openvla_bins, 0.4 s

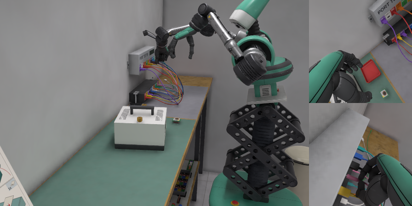R 11 -229 1887, -25 92 31, 30 -23 93, 0, tips 15 38 107, 19 53 109, 7 46 62, -11 43 56, -22 42 51. L 125 -215 1442, -1 95 30, 95 10 -29, 61, tips 15 -9 125, 21 -85 126, 4 -85 125, -12 -86 122, -27 -87 110. Base. Camera 538, 1 -95 -30

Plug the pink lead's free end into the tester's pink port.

124 128 128 128 130 132 0 129 130 127 129 125 126 128 128 128 128 128 128 128 128 128 128 128 128 128 128 128 161 128 128 128 128 128 128 128 128 128 128 128 128 128 128 128 128 128 128
